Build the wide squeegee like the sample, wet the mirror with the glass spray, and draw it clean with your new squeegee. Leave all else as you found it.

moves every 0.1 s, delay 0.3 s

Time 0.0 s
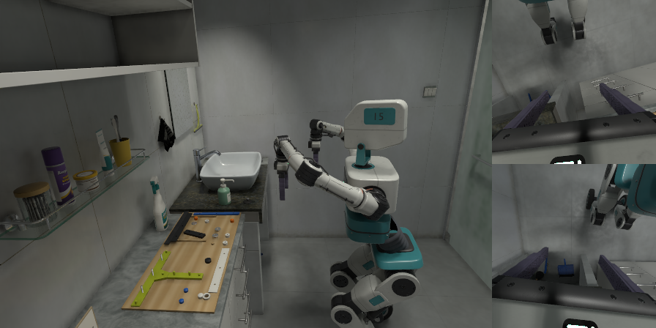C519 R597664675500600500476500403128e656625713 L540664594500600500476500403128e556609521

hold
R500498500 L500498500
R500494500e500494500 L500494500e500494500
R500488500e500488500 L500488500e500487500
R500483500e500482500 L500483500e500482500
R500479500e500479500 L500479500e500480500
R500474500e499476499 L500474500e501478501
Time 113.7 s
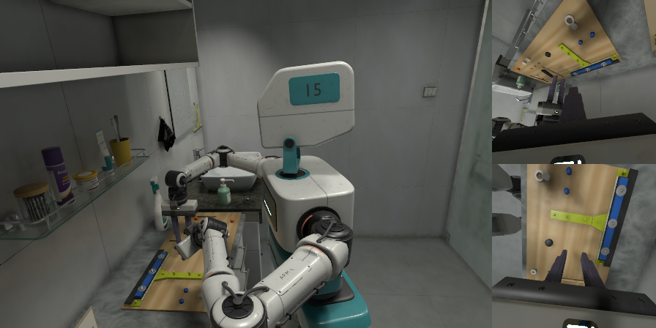C519 R433668506499600500401499511036e470602569 L442643460451558565430519431000e493601340

R542501530 L487532521496500506500
R541503529 L488530517498500503500
R535506525 L489529512499500501500e494517515
R527510520 L489527510e496516513
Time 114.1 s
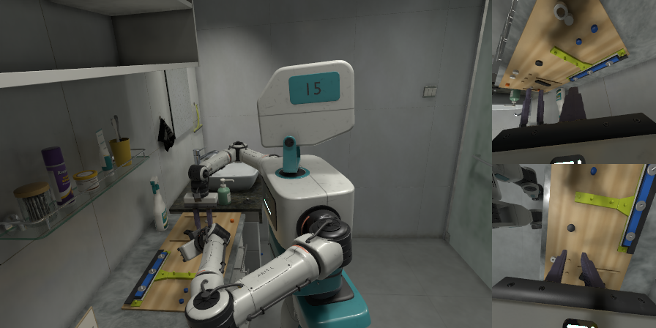C519 R452668520499600500401499511036e487602583 L437657473445558560427502432000e480611356

R518516513 L489526509e497516512
R510520507 L490524509e498516512
R504519503 L492520508e499514510
R501515501 L494515506e499510508
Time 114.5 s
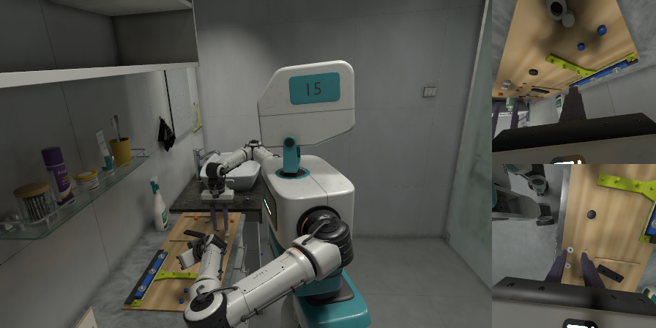C519 R466672529499600500401499511036e506604592 L433670479444558560427500432000e477620363

R500509500 L497509503e499504505
R500505500 L498505501e500503502
Le500501501
hold
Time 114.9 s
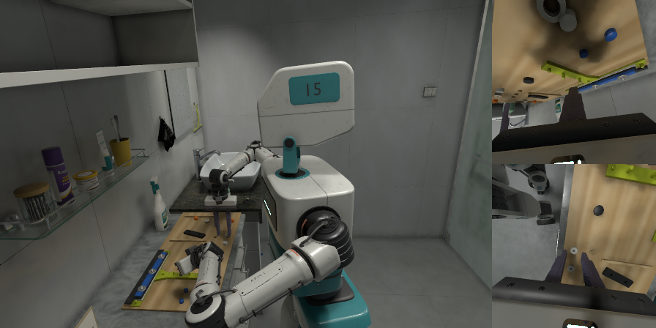C519 R467679530500600500401500511036e509605593 L429678482444558560427500432000e477626368

hold
R500504500 L500503500
R500508500 L500506500
R500515500 L500511500
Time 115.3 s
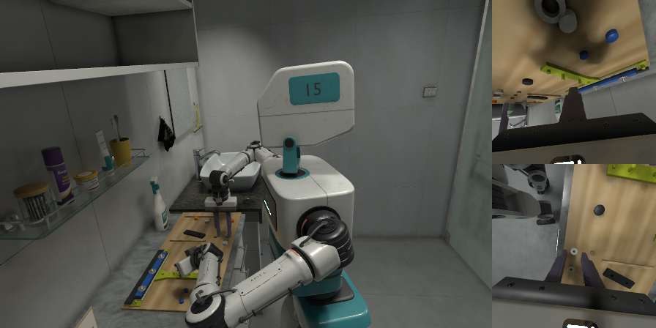C519 R467680530500600500401500511036e509606593 L429678482444558560427500432000e477626368

R501519500 L500514500
R500518500 L501513500
R500513500 L501510500
R500508500 L500508500
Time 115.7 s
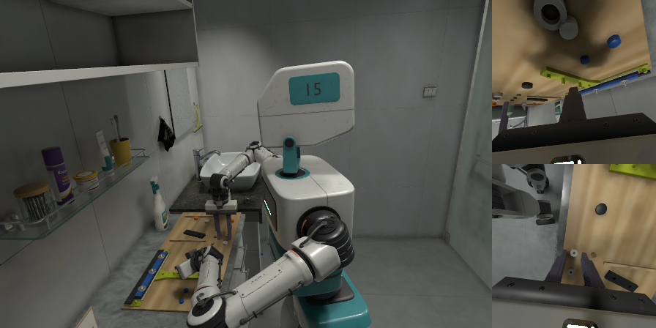C519 R468685530500600500401500511036e508606593 L429682482444558560427500431000e477628369

R499504500 L500507500
R499502500 L500506500
R500501500 L500507499
hold
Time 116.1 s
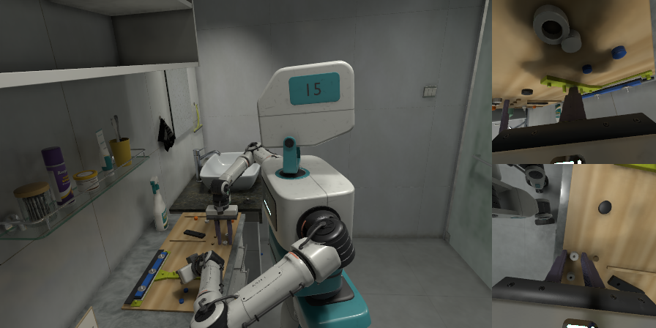C519 R468690530500600500401500511036e507607592 L429686482444557560427500432000e478632369

R500500500500500500479
hold
hold
hold
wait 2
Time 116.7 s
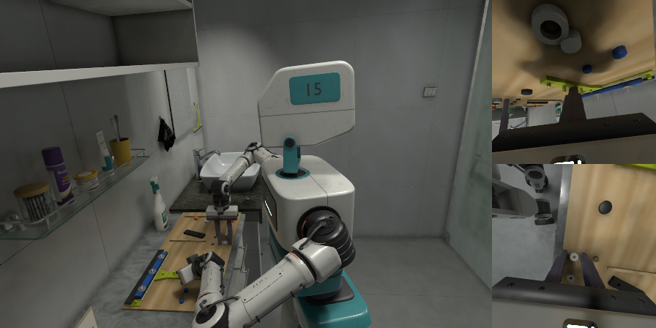C519 R468690530500600500401500511036e507607592 L429686482444556561427500432000e479633369

hold
R499498500500500500492
R499496500
R500489500
R500482500
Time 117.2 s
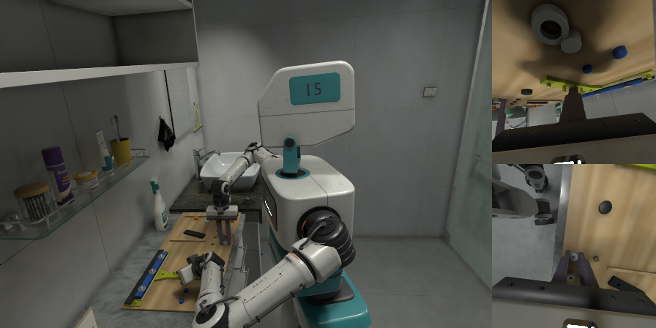C519 R468690530500600500401500511021e507607592 L429686482444556561427500432000e479633369

R499474500
R498468499
R495467495
R490472490
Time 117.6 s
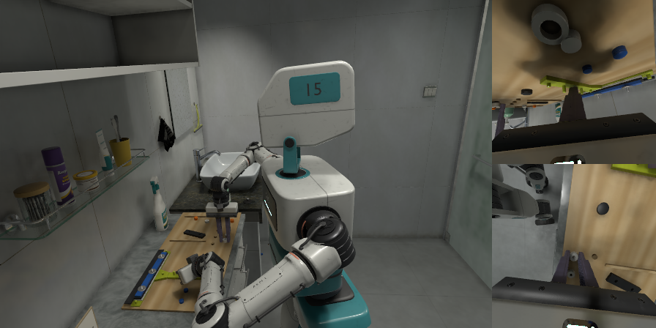C519 R468685530500600500401500511021e508606593 L429686482444556561427500432000e479633369

R482480482e470494489
R475487475e460493484 Le499499502
R468494468e453494477
R464498464e452497472
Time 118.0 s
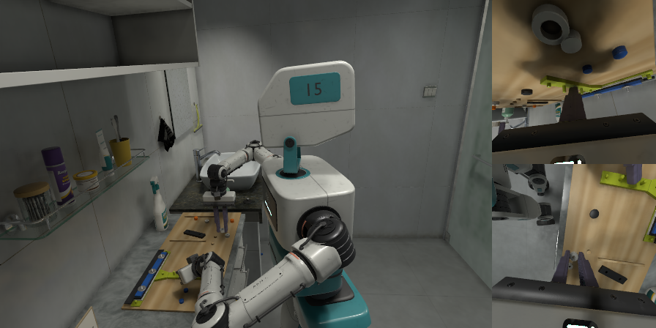C519 R465672528500600500401500511021e505605592 L429686482443556560427500432000e479633369

R463500462e454497467
R463501462e460496467
R462500462
R462500462
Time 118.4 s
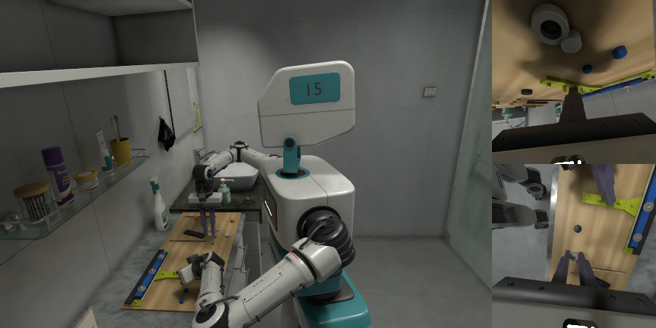C519 R452668515501600500401501511021e485602582 L429686482443556560427500432000e479632369

R462501462
R462501462
R462500462
R462501463
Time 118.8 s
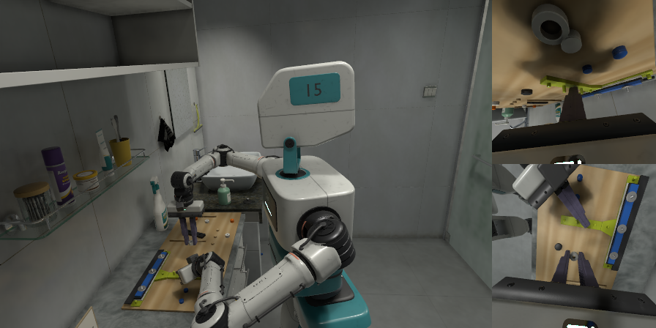C519 R436668499501600501401501511021e468601566 L429686482443556560427500432000e479633369

R462501463
R462501463
R464502464
R467505468
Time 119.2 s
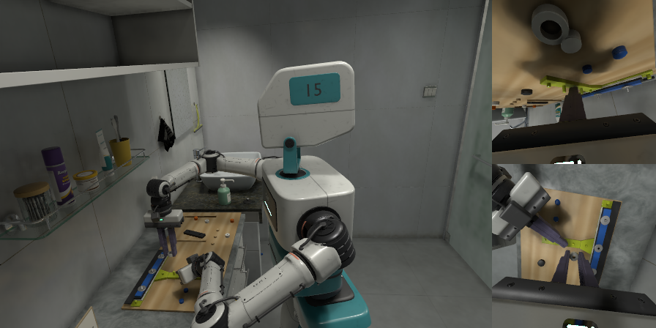C519 R420668483501600500401501511021e457601547 L429686482443556560427500432000e479632369

R473510475
R480515483
R488518491
R494519496
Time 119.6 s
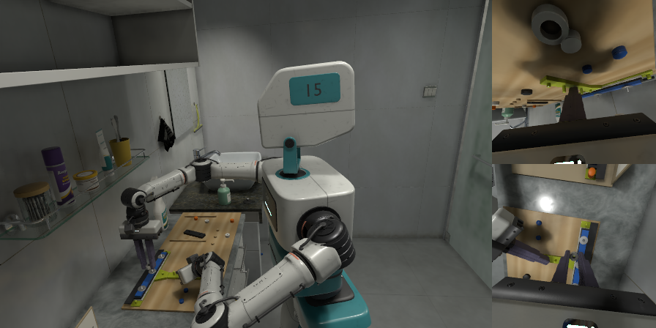C519 R406668469501600500401501511021e451602525 L429686482443556560427500432000e479632369

R497515499
R498511500
R499506501500501500500
hold
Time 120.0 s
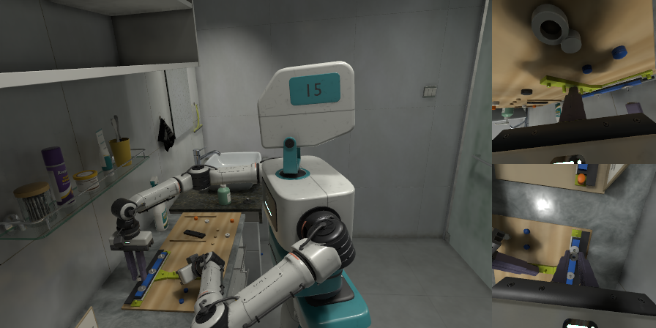C519 R399675462500600500401500511021e451606516 L429686482444556560427500432000e479632369

hold
R500501500
hold
hold
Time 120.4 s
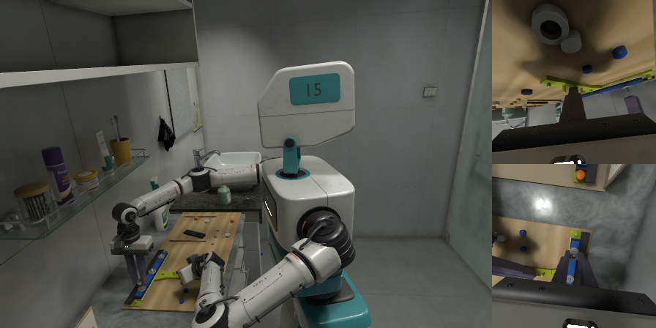C519 R399678462500600500401500512021e451607516 L429686482444556561427500432000e479632369

hold
R499502500
R499504501
R500505501500499500500
R500506500
R499506500
R499506500
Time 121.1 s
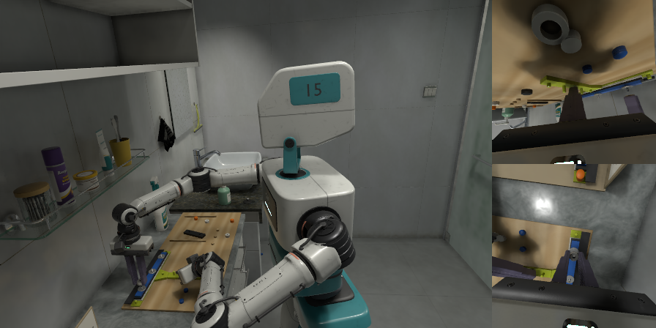C519 R399679462500600500401500512021e451607516 L429686482444556561427500432000e479632369

R499505500
R500505500
R500507500
R499505500
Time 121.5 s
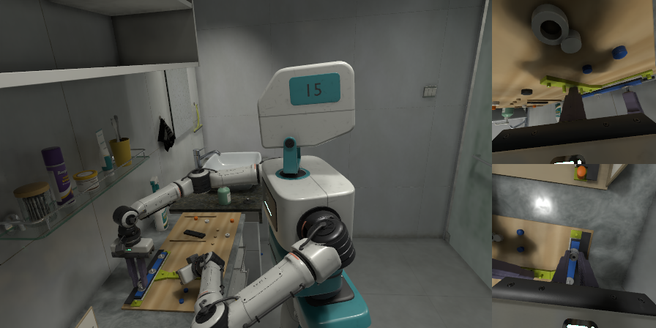C519 R399682462500600500401500511021e451609516 L429686482444556561427500432000e479632369

R499504500
hold
hold
R499505500500522500500 L500508499
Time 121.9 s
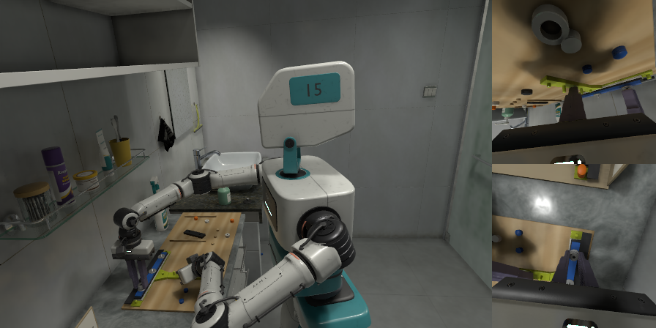C519 R399683462500600500401500511021e451609516 L429686482444556560427500432000e479632369

R499505500500543500500
R499505500499551500500
R500505500499552500500
R500505500500552500500
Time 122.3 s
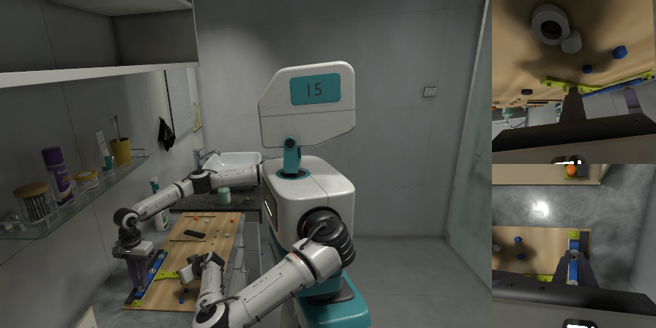C519 R399683462500600500403500523021e451609516 L429686482443556561427500432000e479633369

R500505500500552500500
R500505500500552500500
R500505500500552500500
R500505500500552500500
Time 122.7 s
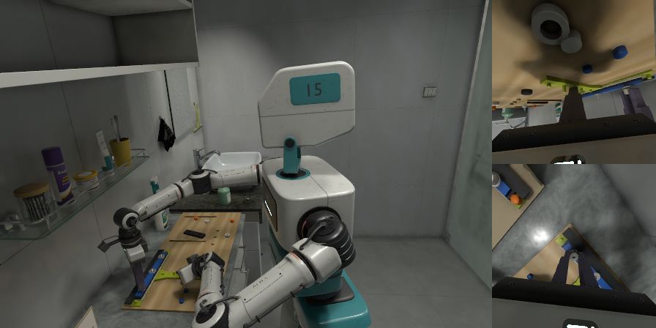C519 R399683462500600500446500584021e451609516 L429686482443556561427500432000e479633369

R500505500499552500500
R500505499499552500500
R500505499500552500500
R500505499500552500500
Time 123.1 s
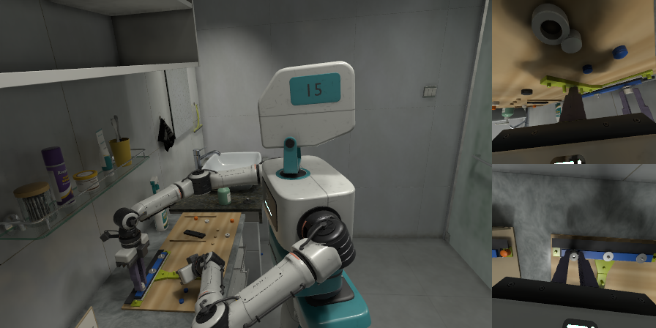C519 R399683462500600500529500596021e451610516 L429686482443556561427500432000e479633369

R500505499499552500500e499499500
R500505499499552500500
R500505499499552500500
R499505499499552500500
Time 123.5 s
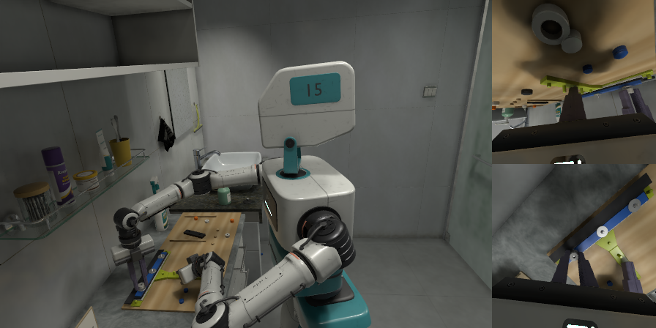C519 R399683462500600500588500548021e451610516 L429686482443556561427500432000e479633369

R499505499499548500500
R499505499500530500500
R499505499500511500500
hold
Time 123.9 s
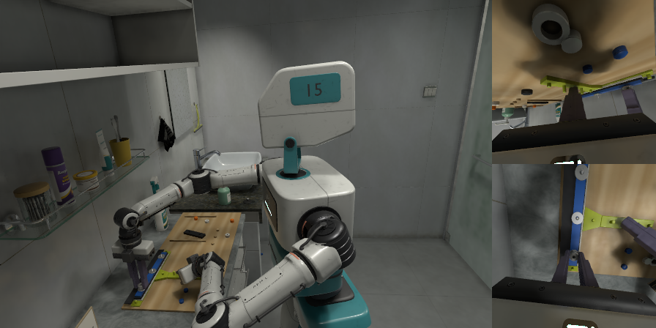C519 R399683462500600500597500474021e451609516 L429686482443556561427500432000e479633369

hold
R499501500
hold
hold
hold
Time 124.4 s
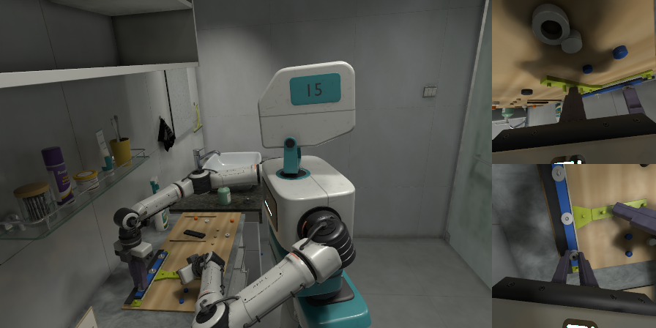C519 R399683462500600500590500457021e451609516 L429686482443556561427500432000e479633369

R499503499500499500510
R499505499500495500508
R499505499500477500500
R499505499500457500500
R499501500500447500500
R500500501500446500500
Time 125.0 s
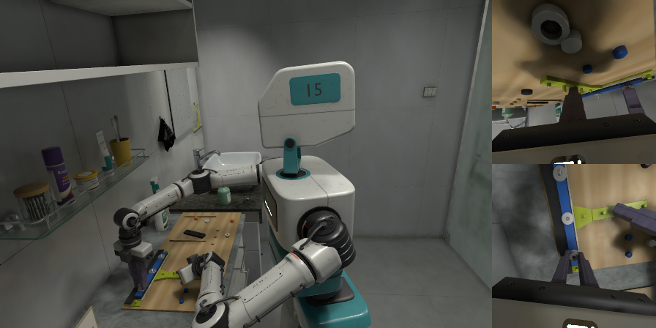C519 R399683462500600500592500460022e451609516 L429686482443556561427500432000e479633369

R499500500500446499500
R499500500500445499500
R500500500500445500500
R500500500500446500500
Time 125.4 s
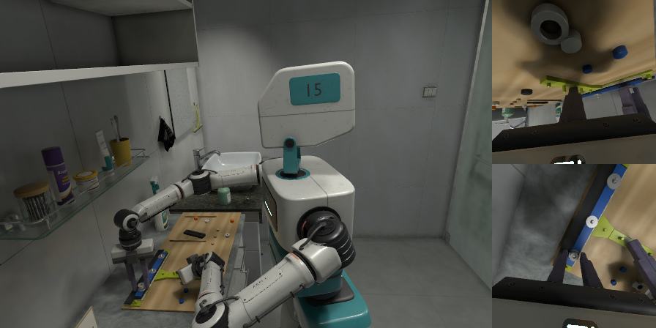C519 R399684462500600500595500530031e451610516 L429686482443556561427500432000e479633369

R499500500500446500500
R499500500500446500500
R499500500500446500500
R499500500500446500500
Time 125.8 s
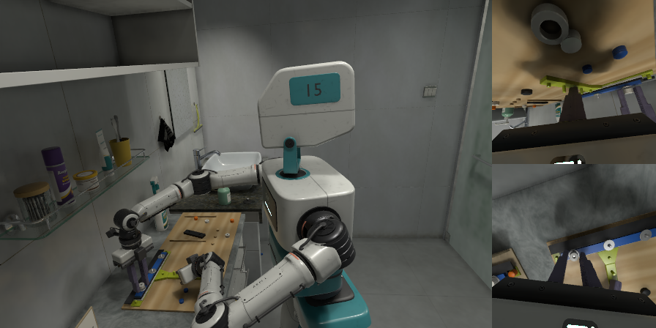C519 R399684462500600500543500590029e451610516 L429686482443556561427500432000e479633369

R499501500500445500500
R499501500500445500500
R500501500500446499500
R500500500500446499500
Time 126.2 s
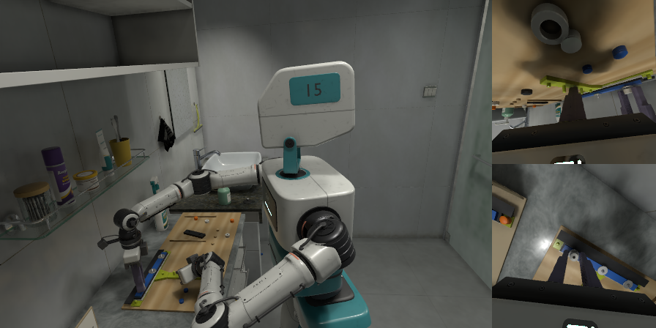C519 R399684462500600500464500593029e451610516 L429686482443556561427500432000e479633369

R500500500500446500500
R499500500500446500500
R499500500500446500500
R500500500500445500500
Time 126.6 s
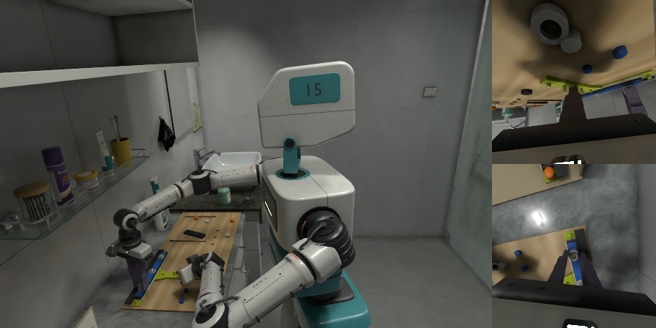C519 R399684462500600500407500537029e451610516 L429686482443556561427500432000e479633369

R499500500500445500500
R499500500500446499500
R500501500501446499500
R500501500500446500500
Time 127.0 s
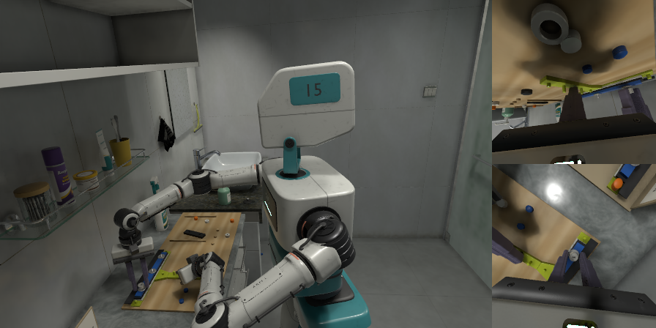C519 R399683462500600500409499458029e451610516 L429686482443556561427500432000e479633369

R500500500500446500500
R499500501500446500500
R499500500500445500500
R499501500500449500486
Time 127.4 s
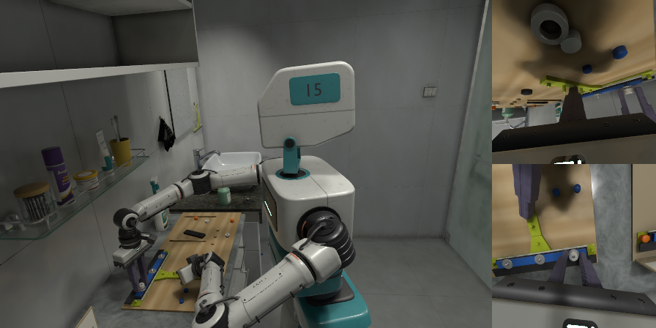C519 R399683462500600500469500405029e451610516 L429686482443556561427500432000e479633369

R500501500500467500500
R500501500500491500500
R500500500500520500500
R499500500500543500500
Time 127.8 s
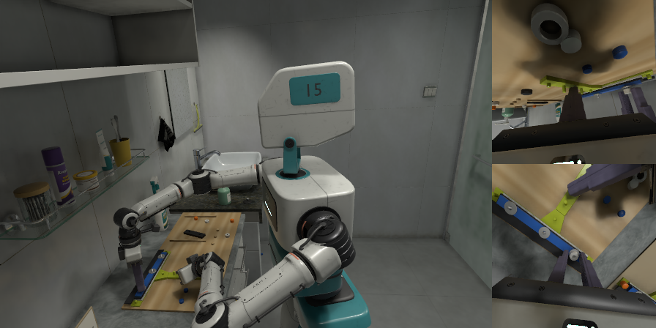C519 R399683462500600499546500411029e451610516 L429686482443556561427500432000e479633369

R499500500500553500492
R500500500500555500500
R500500500500555500500
R500500500500555500500
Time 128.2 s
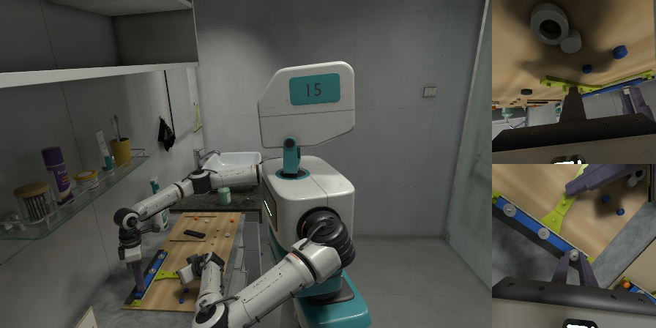C519 R399683462500600500536500407021e451610516 L429686482443556561427500432000e479633369

R500500500500554500500
R499500500500554500500
R499500499500555500500
R499500499500555500500
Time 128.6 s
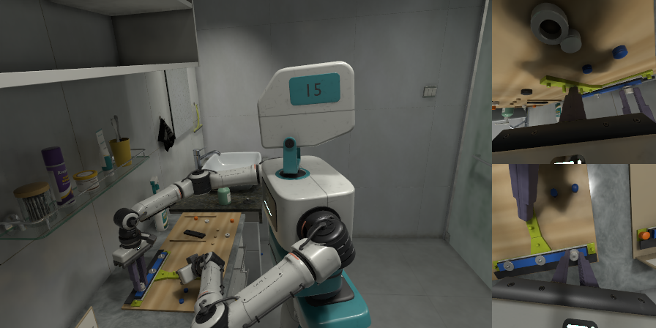C519 R399683462500600500447500415021e451610516 L429686482443556561427500432000e479633369

R499500499500555500500
R499500499500555500500
R499500499500555500500
R499500499500555501500
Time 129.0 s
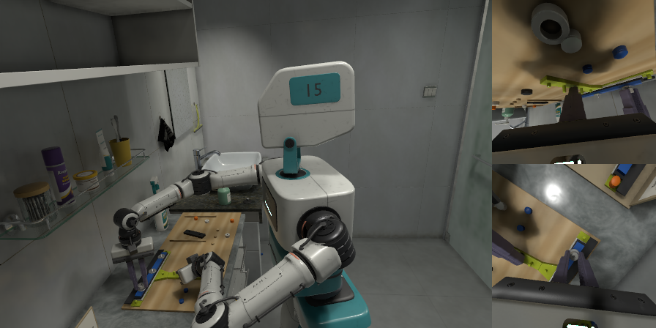C519 R399683462500600500402500481021e451610516 L429686482443556561427500432000e479633369

R499500499500555501500
R499500499499554500500
R499500499499554501500
R499500500500555501500
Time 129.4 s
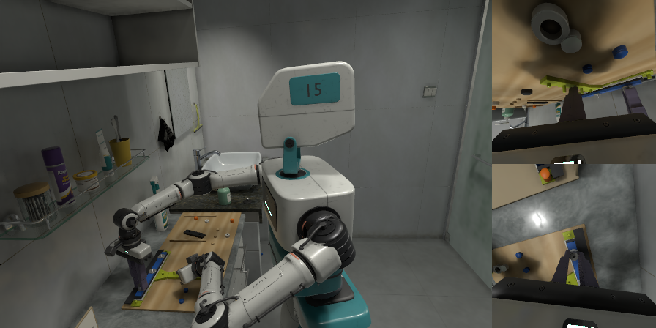C519 R399683462500600500420500559021e451610516 L429686482443556561427500432000e479633369

R499500500500555500500e500496500
R499500500500555500500
R499500500500555500500
R499500500500555500500
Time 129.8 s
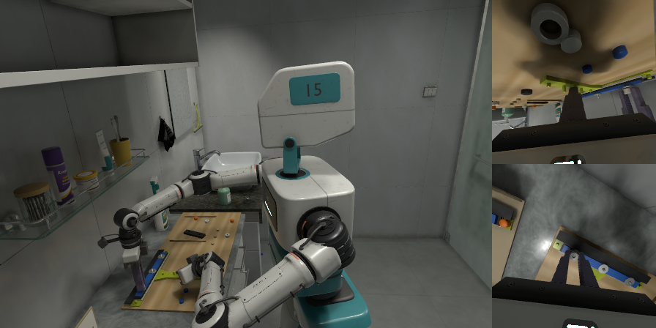C519 R399683462500600500488500599021e451610516 L429686482443556561427500432000e479633369

R499500500500555500500
R499500500500555500500
R499500500500555500500
R499500500500554500500
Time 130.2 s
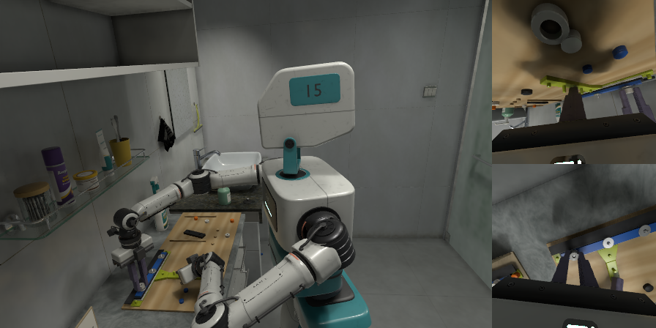C519 R399683462500600500565500576021e451609516 L429686482443556561427500432000e479633369

R499500500500554500500
R499500500500551500500
R499500500500532500500
R499500500500512500500
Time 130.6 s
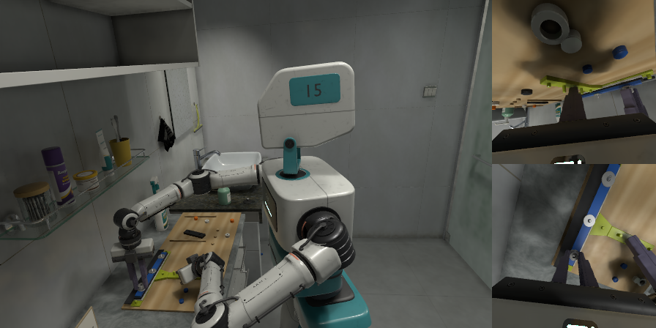C519 R399683462500600500600500504021e451609516 L429686482443556561427500432000e479633369

hold
hold
R499500500500499500510
R499500500500494500508
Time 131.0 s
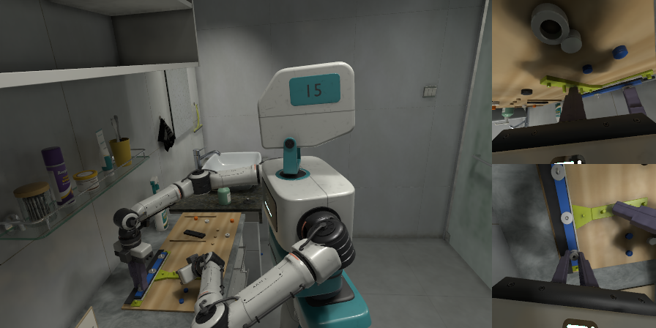C519 R399683462500600500590500456021e451609516 L429686482443556561427500432000e479633369

R499500500500475500500
R500501500500456500500
R500501500500448500500
R500501501500446500500
